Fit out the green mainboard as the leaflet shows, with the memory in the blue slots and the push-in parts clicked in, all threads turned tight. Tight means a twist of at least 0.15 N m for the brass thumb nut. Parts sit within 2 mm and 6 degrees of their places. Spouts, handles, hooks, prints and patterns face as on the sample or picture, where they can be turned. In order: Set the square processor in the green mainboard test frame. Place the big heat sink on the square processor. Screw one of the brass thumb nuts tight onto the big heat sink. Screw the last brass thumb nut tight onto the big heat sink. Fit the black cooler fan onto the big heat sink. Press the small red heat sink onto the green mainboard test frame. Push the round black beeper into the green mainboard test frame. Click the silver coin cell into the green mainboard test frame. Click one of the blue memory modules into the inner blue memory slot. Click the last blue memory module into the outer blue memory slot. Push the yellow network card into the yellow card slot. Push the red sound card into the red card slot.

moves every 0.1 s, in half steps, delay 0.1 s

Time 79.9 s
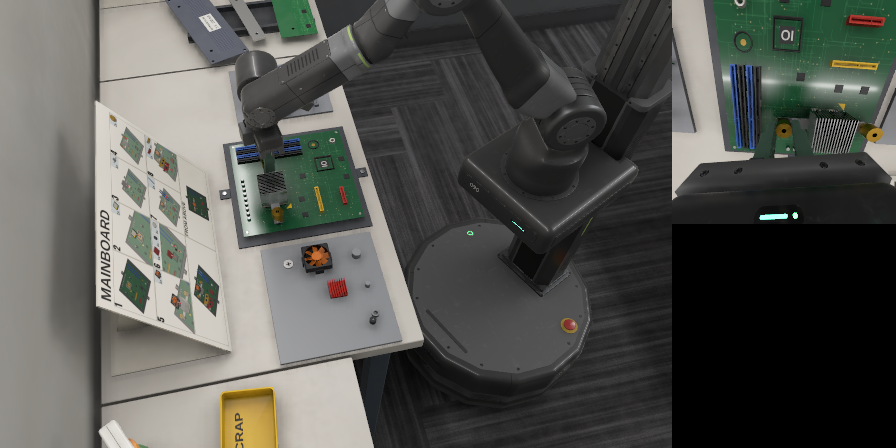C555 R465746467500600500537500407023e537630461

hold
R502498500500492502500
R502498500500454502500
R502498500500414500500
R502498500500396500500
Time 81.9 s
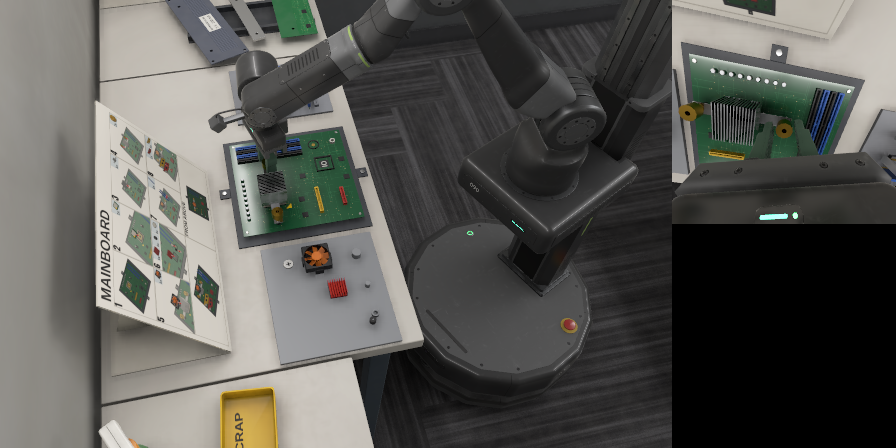C555 R465746466500600500444500583030e537630461

R502498500502392500500
R504498500502392500500
R502498498500392500500
R502498500500392500500
R502498500500392500500
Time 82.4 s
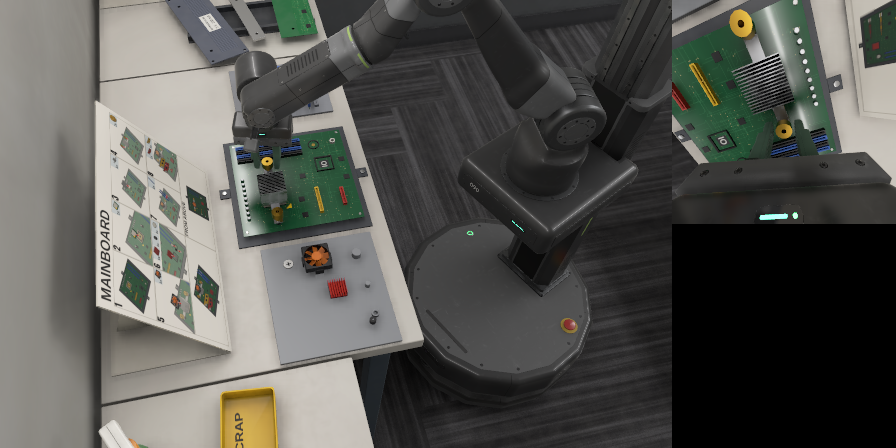C555 R465746466500600500400500493030e537630461

R504498500500392500500
R504498500500392500500
R502498498500392502500
R502498498500392502500
R502496500500400500500
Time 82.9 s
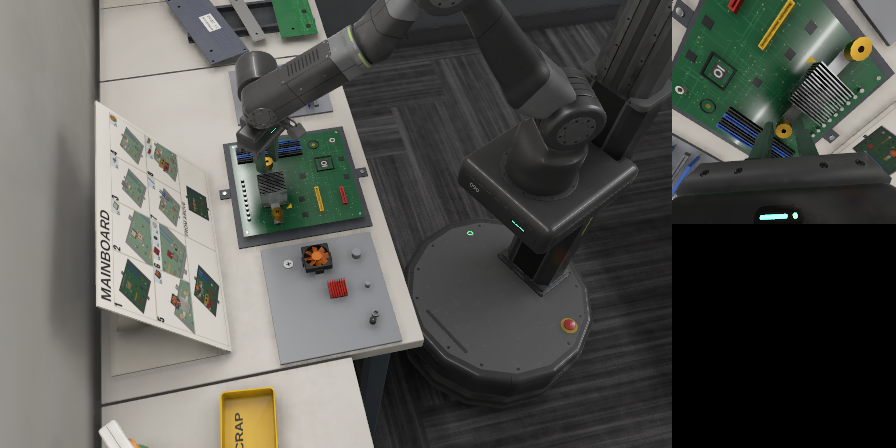C555 R465746466500600500456500410030e537630461

R502496500500438500500
R502498500500478500500
hold
R502498500500500500485
hold
hold
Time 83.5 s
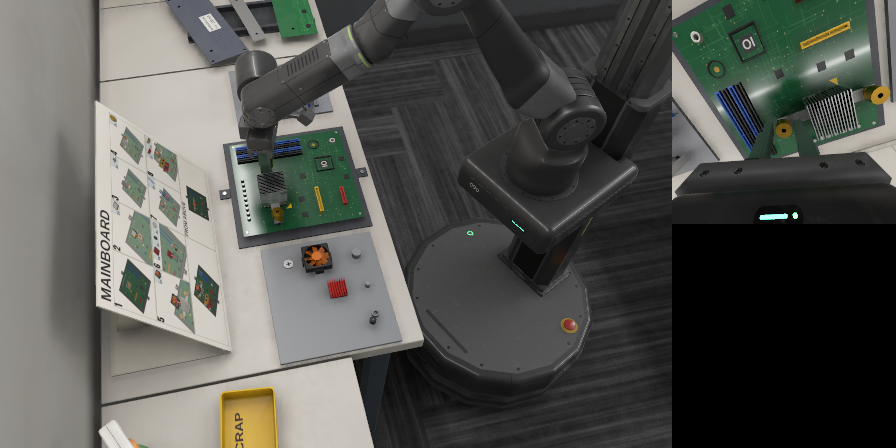C555 R465746467500600500493500400030e537630461

hold
hold
hold
R502498498500508500500
R502498498500546500490
R502500498500588500500
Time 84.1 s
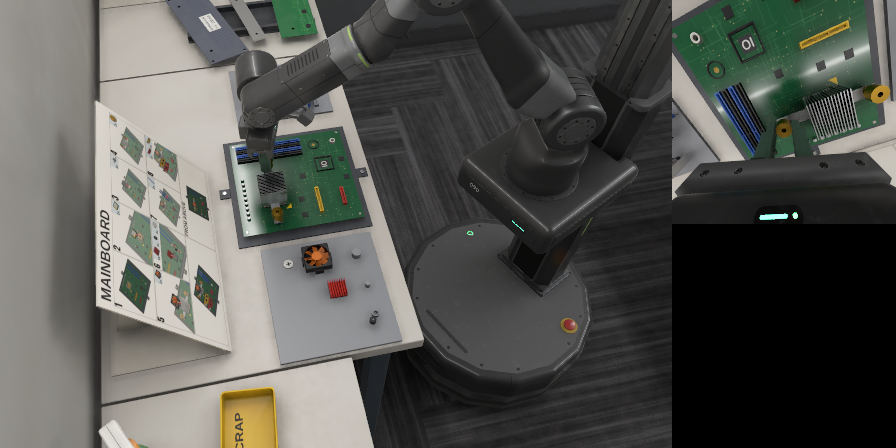C555 R465746467500600500490500400021e537630461

R502500498500606500500
R502500498500608500500
R502500498500608502500
R502500498500608500500
R502500498500606500500
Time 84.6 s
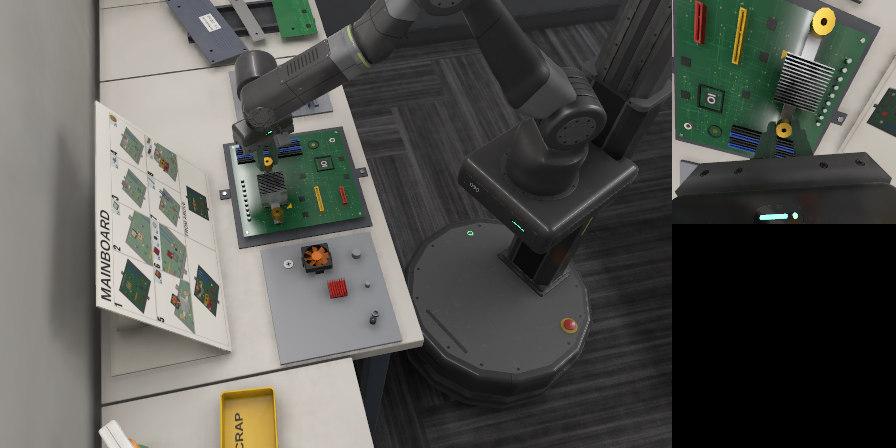C555 R465746467500600500413500450021e537630461

R502500498500608500500
R502500498500608500500
R502500498500608500500
R502500498500608500500
R502500498500608500500
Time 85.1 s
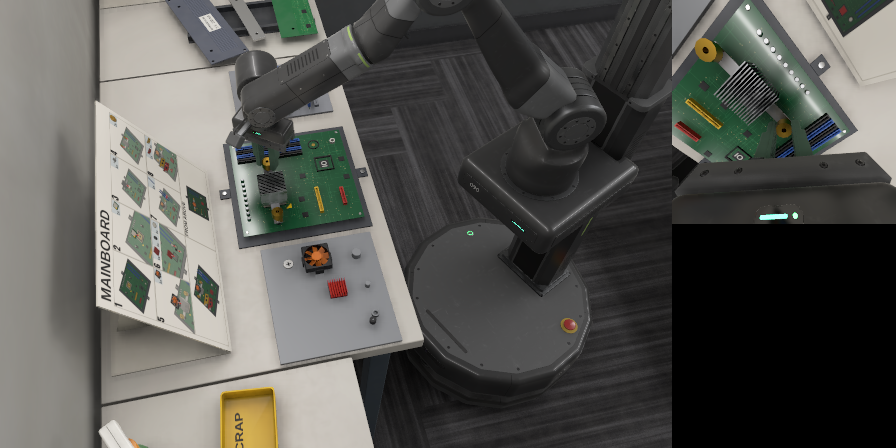C555 R465746467500600500419500558020e537630461

R502500498500608500500
R502500498500608500500
R502500498500608500500
R502500498500608500500
R502500498500608500500
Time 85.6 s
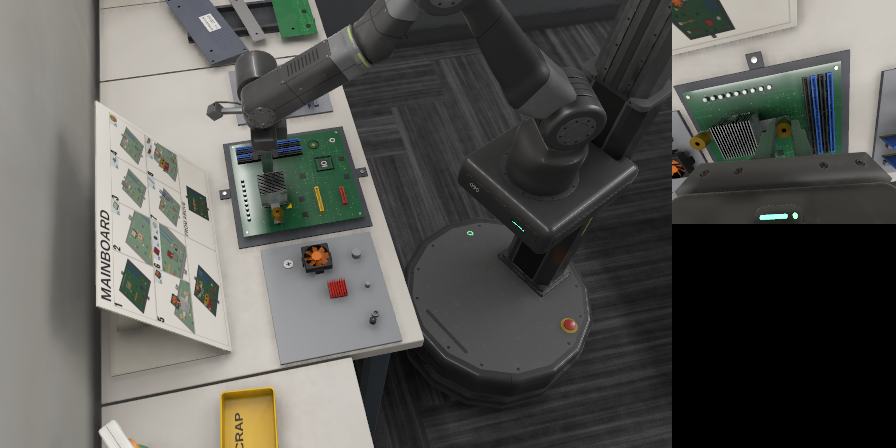C555 R465746467500600500499500600020e537630461

R502500498500608500500
R502500500500608500500
R502500500500608500500
R502500500500608500500
R502500500500608500500
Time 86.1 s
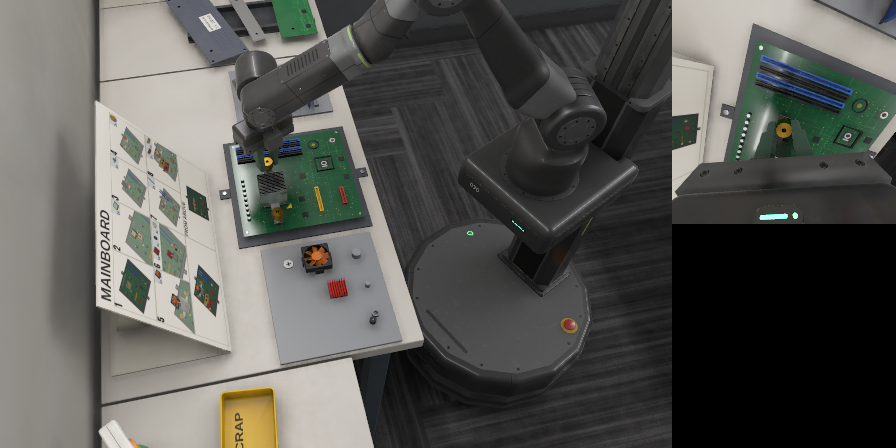C555 R465746466500600500585500552020e537630461

R502500500500608500500
R502500500500608500500
R502500500500608500500
R502500500500608500500
R502500500500608500500
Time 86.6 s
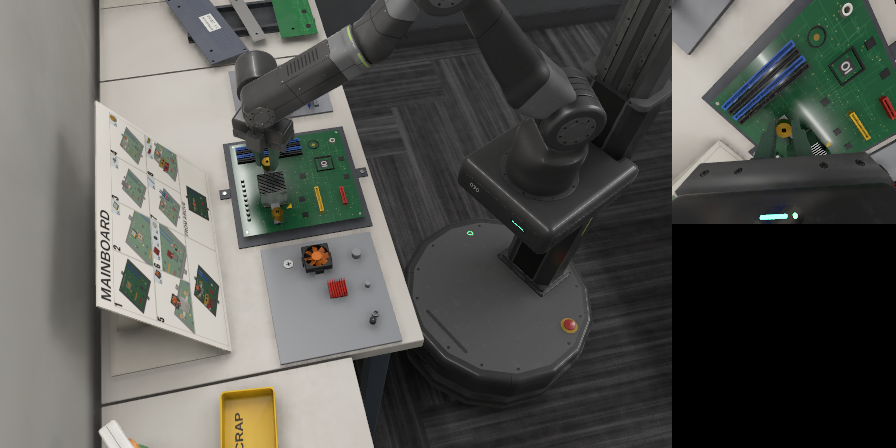C555 R465746466500600500588500453020e537630461

R502498500500600500500
R502498500500562500500
hold
hold
R502498498500500500500
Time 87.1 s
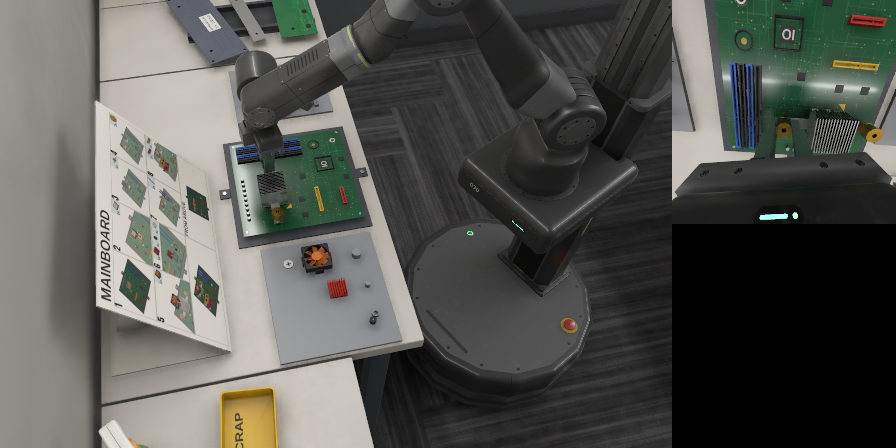C555 R465746466500600500538500407020e537630461

hold
R502498500500500500510
hold
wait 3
R504498499
R504498499500492500500
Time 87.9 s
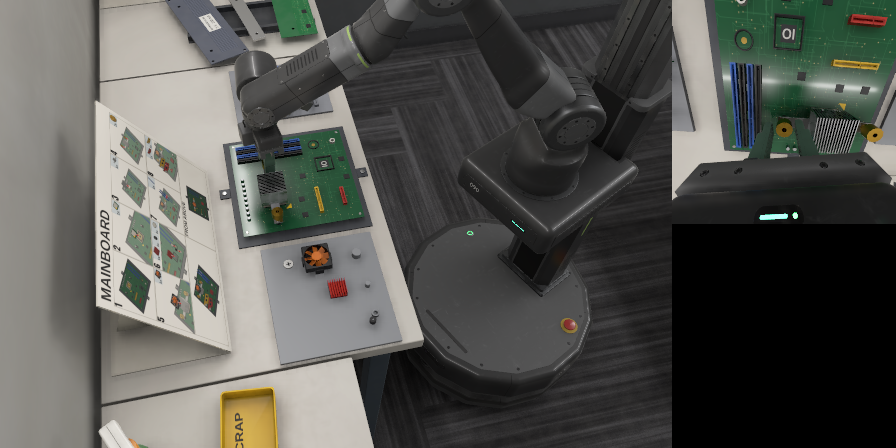C555 R465746467500600500538500407030e537630461

R504498500500456500500
R502498500500418500500
R502498500500402502500
R502500498500398502500
R504498499500398500500
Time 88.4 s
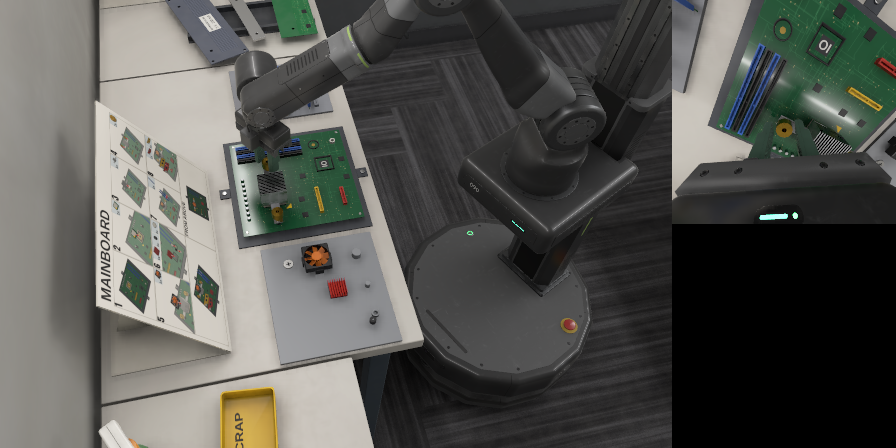C555 R465746466500600500579500439030e537630461

R502498500500398500500
R502498500500398500500
R502498500500398500500
R502498498500398500500
R502498500500398500500
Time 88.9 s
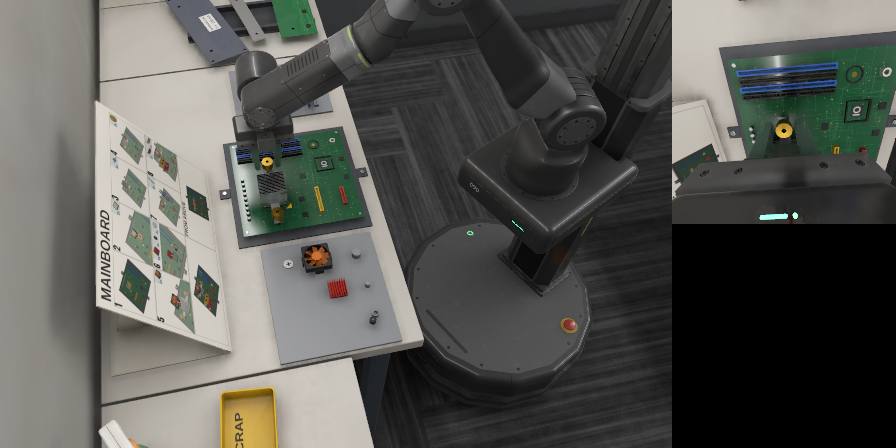C555 R465746466500600500595500532030e537630461

R502498500500398500500
R504498500500400500500
R504498499500400500500
R502498498500398502500
R502498500500398502500
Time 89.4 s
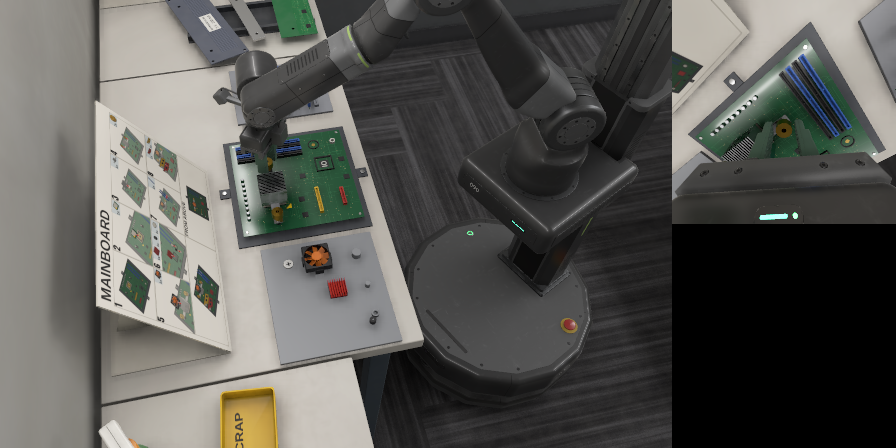C555 R465746466500600500517500599030e537630461

R502498500502398500500
R502498500502398500500
R502498498500398500500
R502498500500398500500
R502498500500398500500
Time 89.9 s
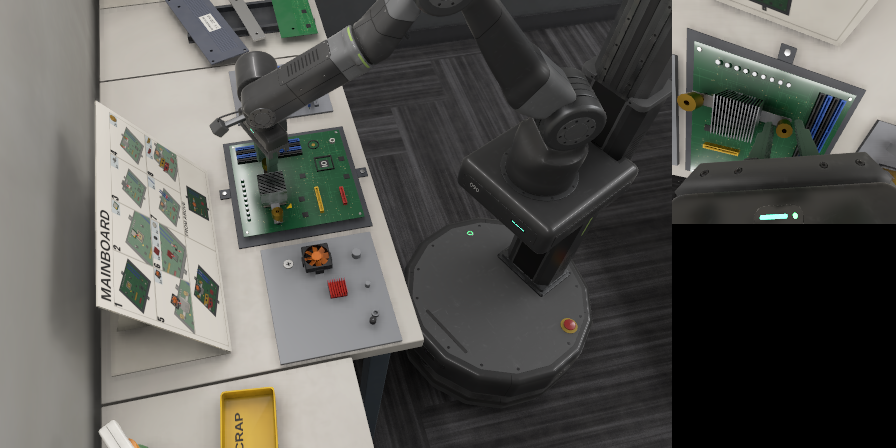C555 R465746466500600500435500576030e537630461

R504498500500398500500
R504498500500398500500
R502498500500398500500
R502498498500398500500
R502498498500398502500
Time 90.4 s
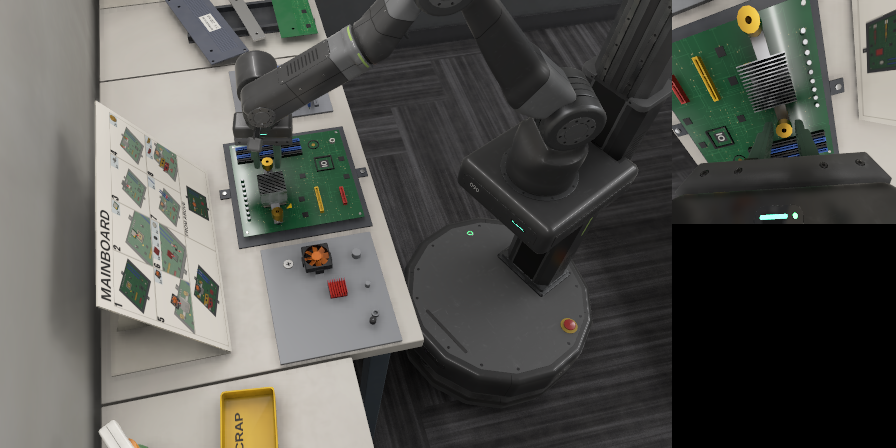C555 R465746467500600500403500478030e537630461

R502498500500398502500
R502498500500398500500
R502498500500406500500
R502498498500442500500
hold
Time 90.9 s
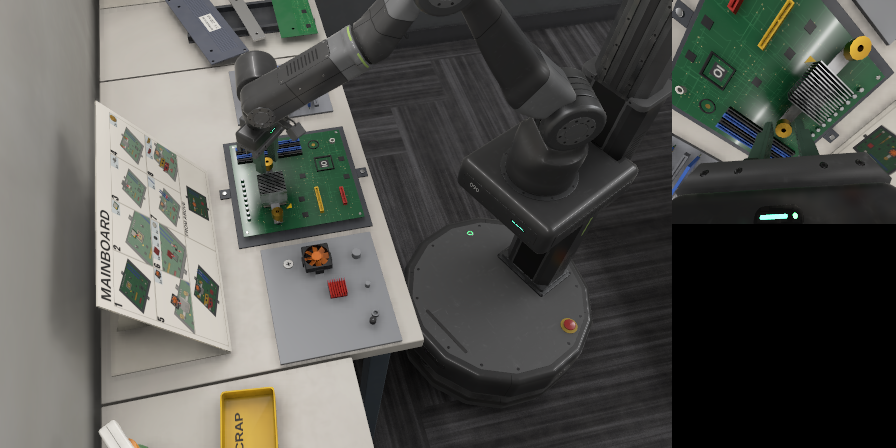C555 R465746466500600500458500409030e537630461

hold
R504500500500500500484
hold
R502498500
hold
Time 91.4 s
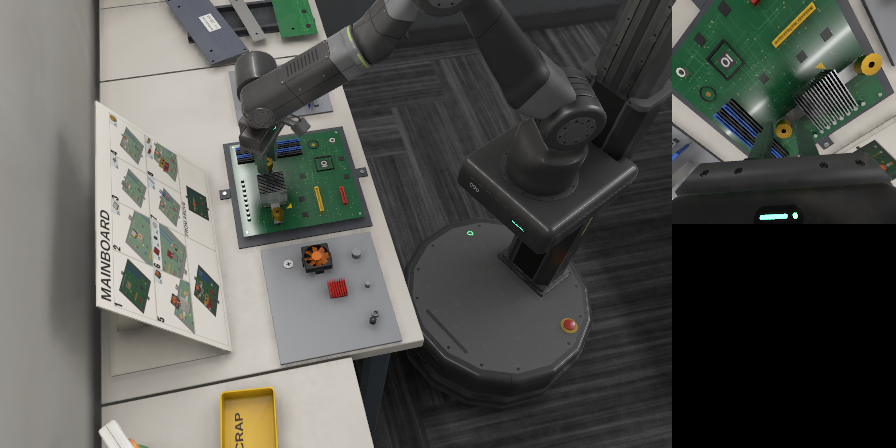C555 R465746466500600500461500408030e537630461

hold
hold
R502498498500508502500
R502498498500544502500
R502498498500582500490
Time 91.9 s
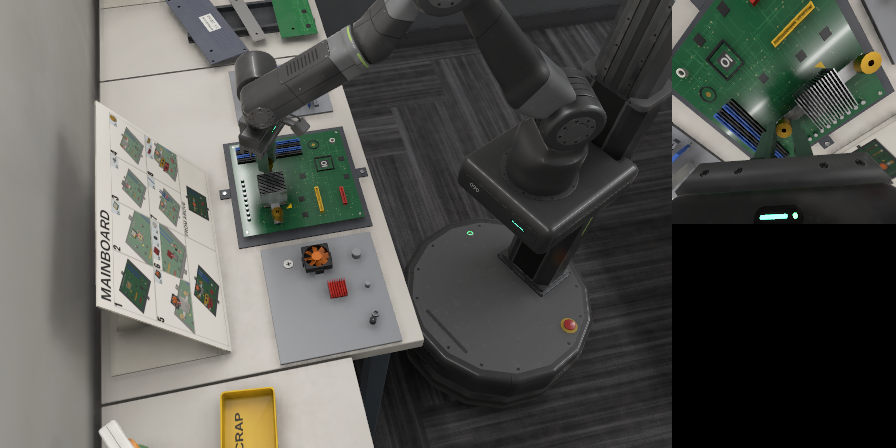C555 R465746467500600500459500409021e537630461

R502498498500598500500
R502498498500602500500
R502498498500602500500
R502498498500602500500
R502498498500602500500
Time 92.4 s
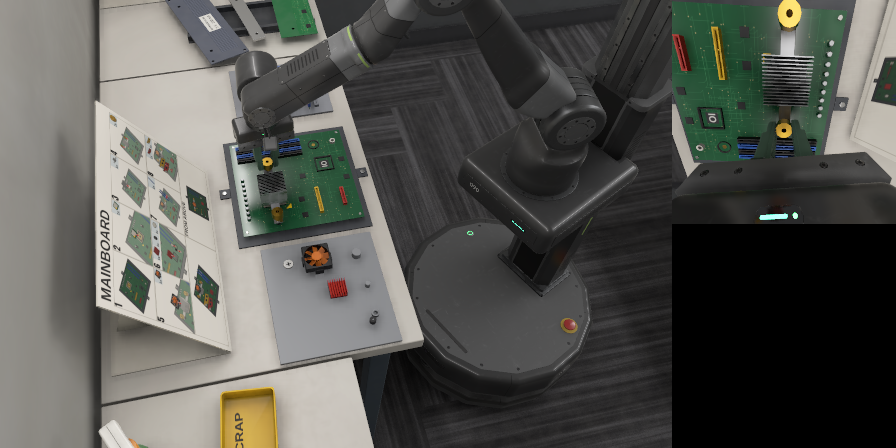C555 R465746467500600500403500475020e537630461

R502498498500602500500
R502498498500602500500
R502498498500602500500
R502498498500602500500
R502498498500602500500
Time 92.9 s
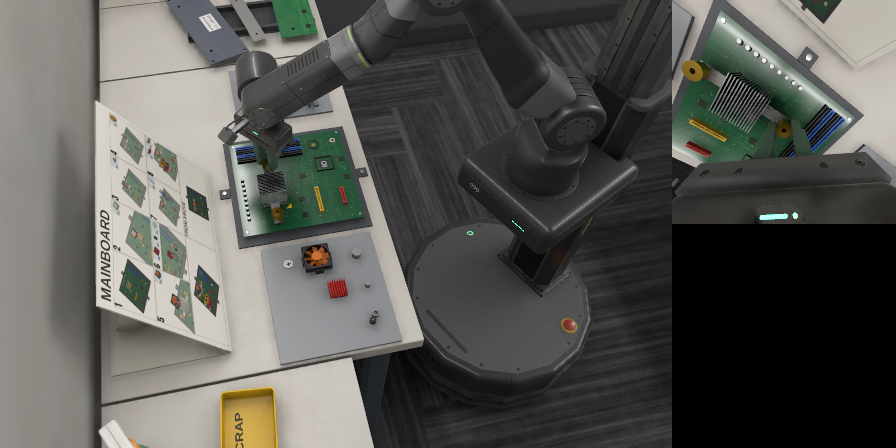C555 R465746467500600500432500574020e537630461

R502498498500602500500
R502498498500602500500
R502498498500602500500
R502498498500602500500
R502498498500602500500
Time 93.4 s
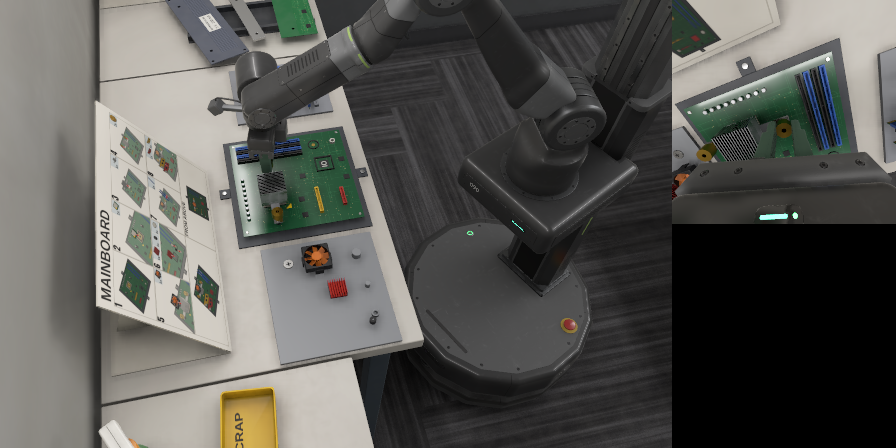C555 R465746466500600500524500597020e537630461

R502498500500602502500
R502498500500602502500
R502498500500602500500
R502498500500602500500
R502498500500602502500
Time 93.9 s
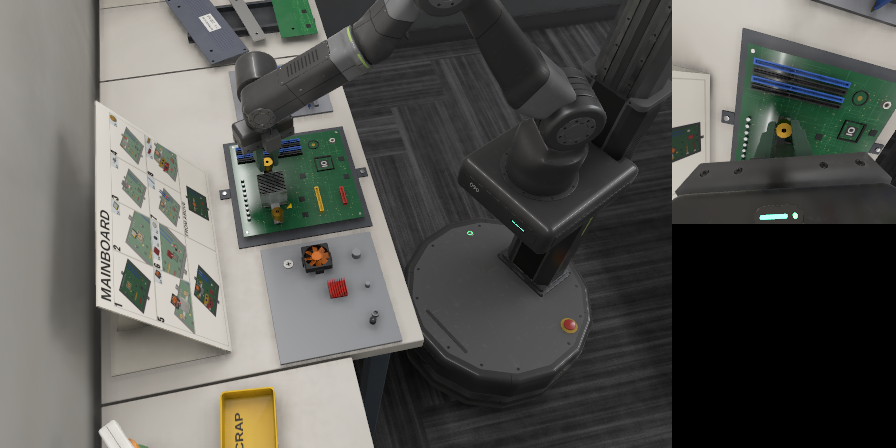C555 R465747466500600500590500543020e537630461

R502498500500602502500
R502498498500602500500
R502498498500602500500
R502498500500602502500
R502498500500602500500
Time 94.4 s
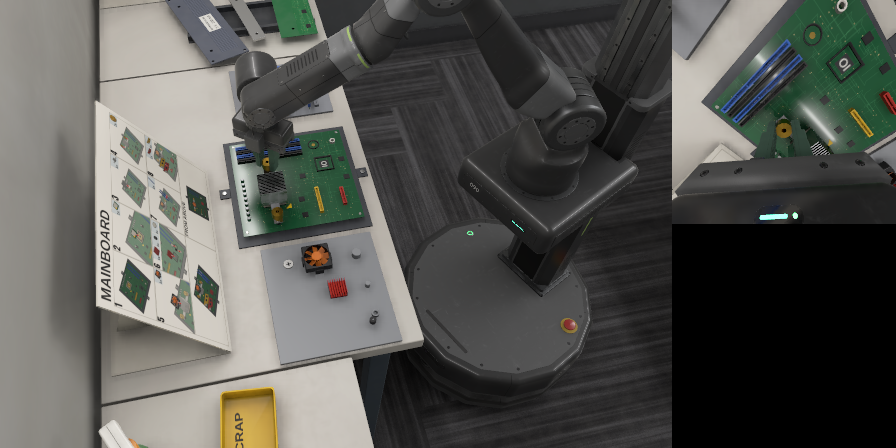C555 R465747466500600500580500441020e537630461

R502498500500596500500
R502498500500558500500
R502498498500520500500
hold
hold
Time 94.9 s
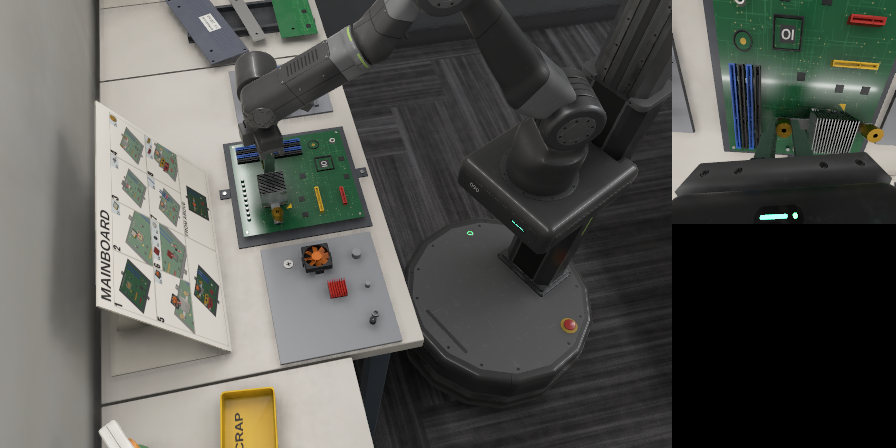C555 R465747466500600500536500407020e537630461

R502498500500498500510
hold
hold
hold
hold
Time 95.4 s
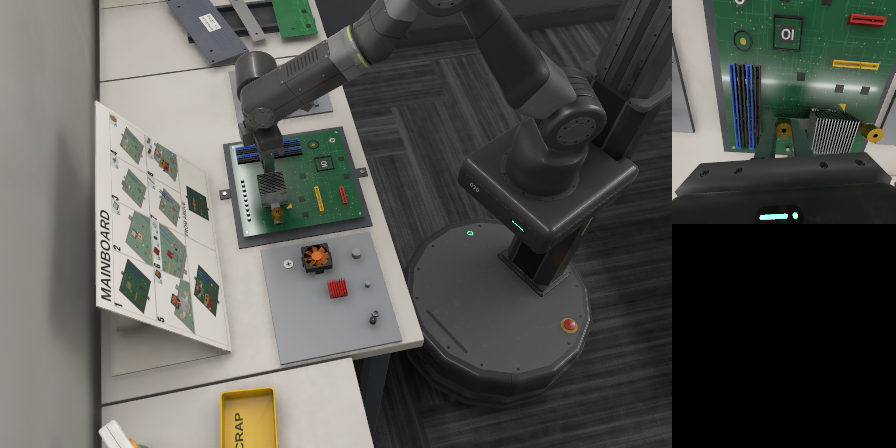C555 R465747466500600500537500407028e537630461

R504498499
R504498499500494500500
R504498500500458500500
R502498500500418500500
R502498500500400502500
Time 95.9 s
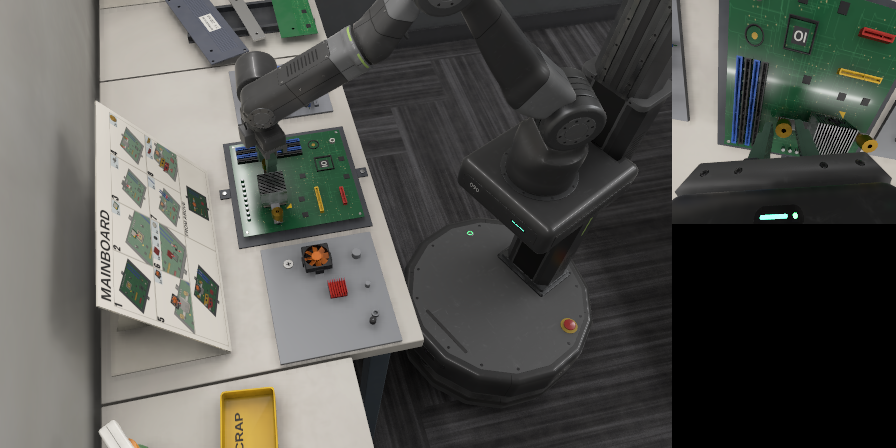C555 R465747466500600500557500418030e537630461

R502498498500398502500
R504498500500398500500
R502498500500398500500
R502498500500398500500
R502498498500398500500
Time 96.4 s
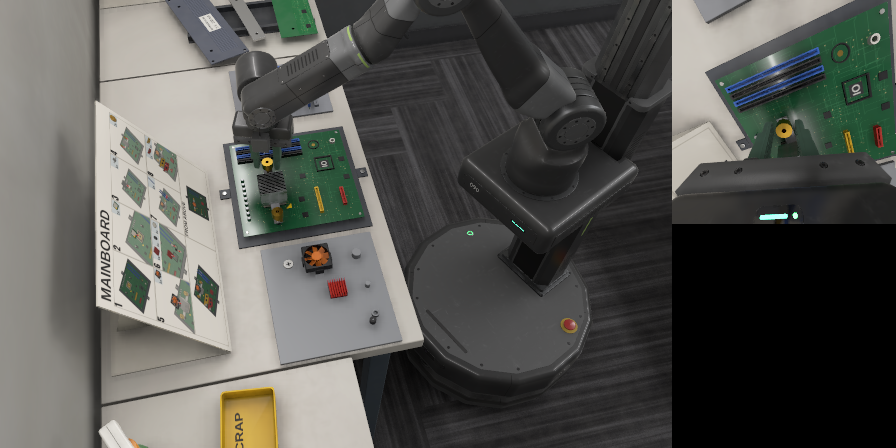C555 R465747467500600500600500502030e537630461

R502498498500398500500
R502498500500398500500
R504498500500398500500
R504498500500398500500
R502498500500398502500
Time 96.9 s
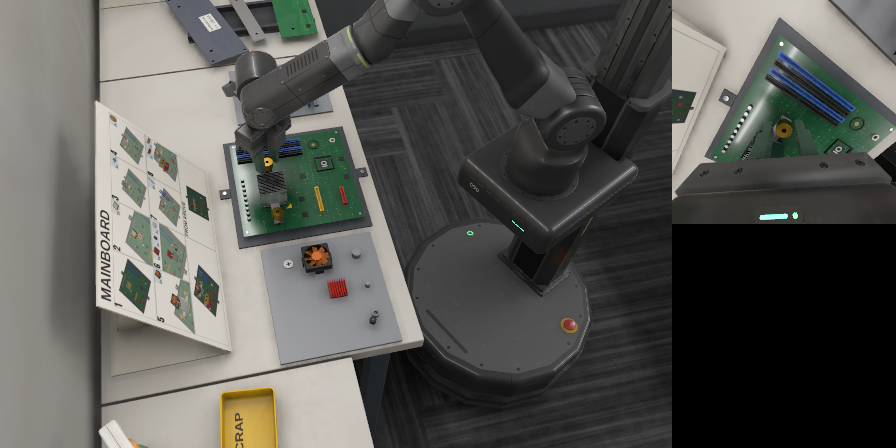C555 R465747466500600500554500584030e537630461

R502498500500398502500
R502498498500400500500
R502498498502400500500
R502498500502398500500
R502498500500398500500
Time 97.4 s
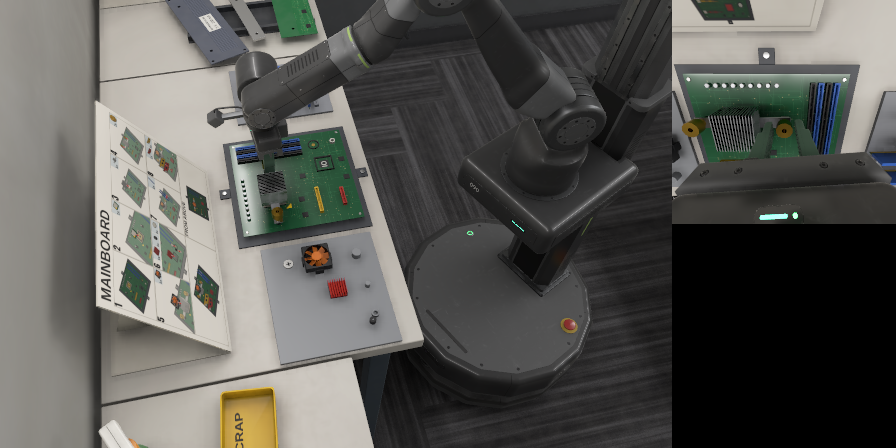C555 R465747466500600500460500592030e537630461

R502498500500398500500
R504498500500398500500
R504498499500398500500
R502498498500398500500
R502498500500398500500
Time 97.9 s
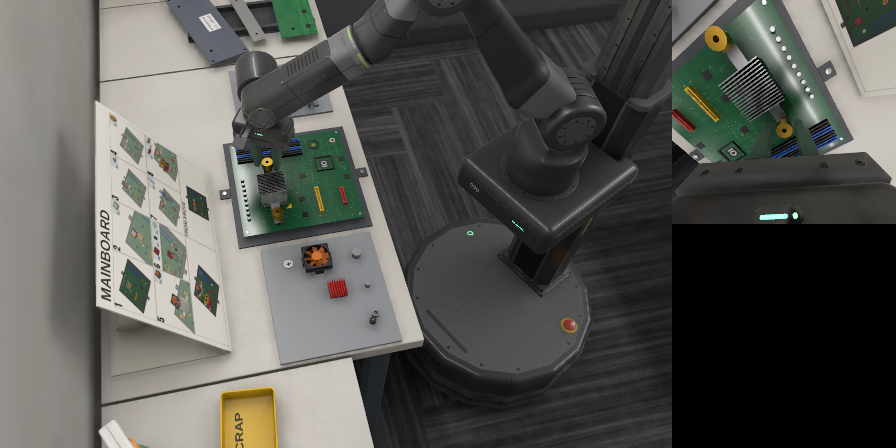C555 R465747466500600500402500518030e537630461

R502498500500398500500
R502498500500398502500
R502498498500398502500
R502498500500398500500
R502498500500406500500
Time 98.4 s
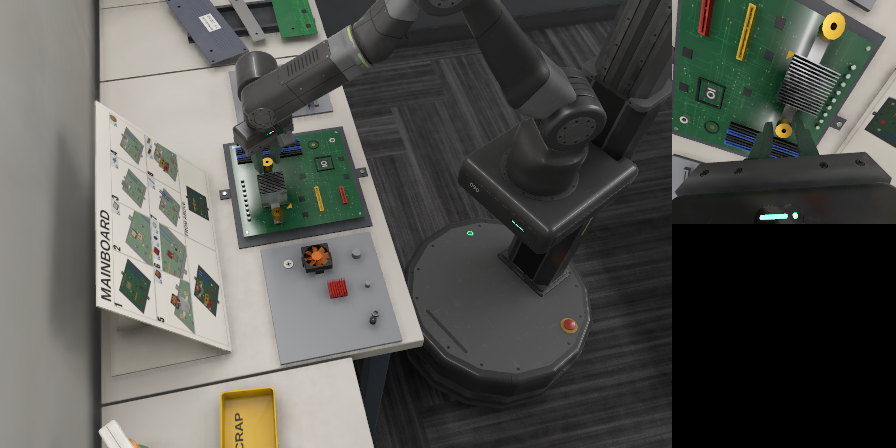C555 R465747466500600500431500428030e537630461

R502498500500442500500
hold
hold
R504500499500500500484
hold
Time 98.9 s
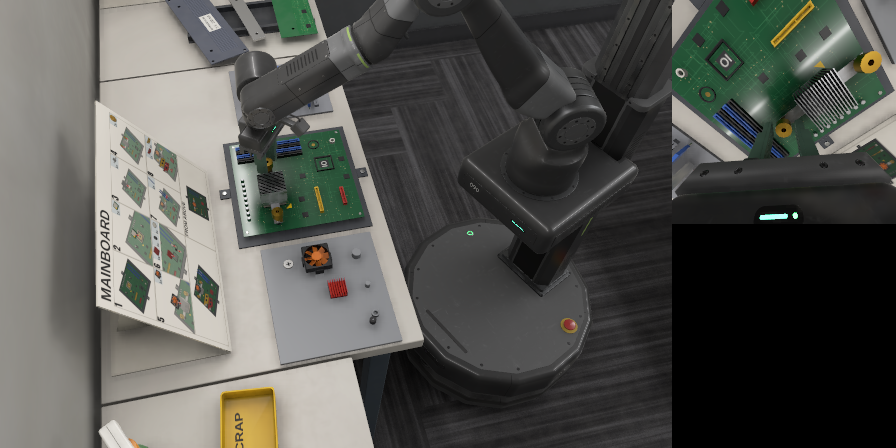C555 R465747466500600500460500408030e537630461

R502498500
hold
hold
hold
R502498500500508502500
R502498500500544502490
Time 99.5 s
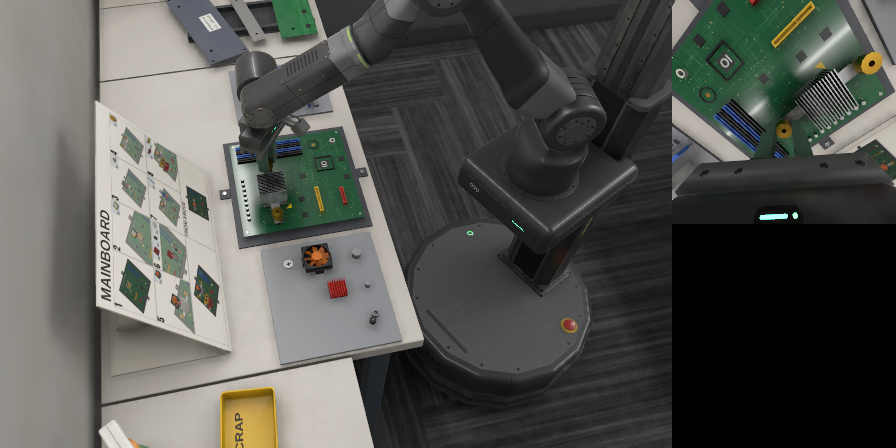C555 R465747466501600500460500408021e537630461

R502498500500582500500
R502498500500598500500
R502498500500600500500
R502498500500602500500
R502498500500602500500
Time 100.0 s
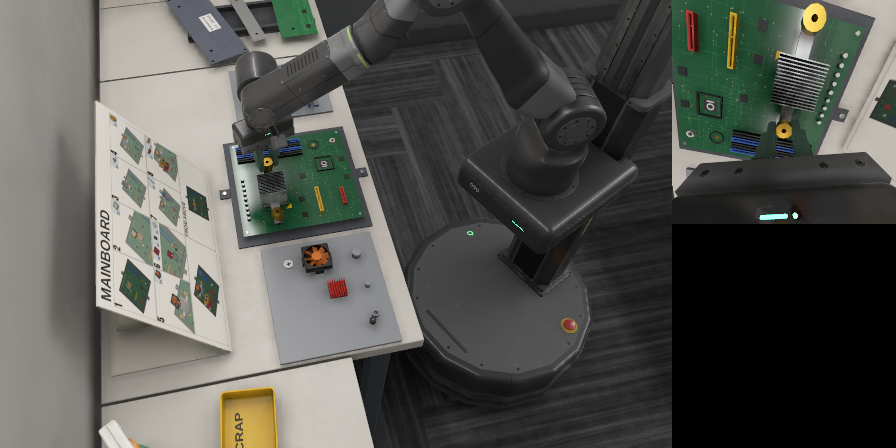C555 R465747466500600500406500466020e537630461

R502498500500602500500
R502498500500602500500
R502498500500602500500
R502498500500602500500
R502498500500602500500
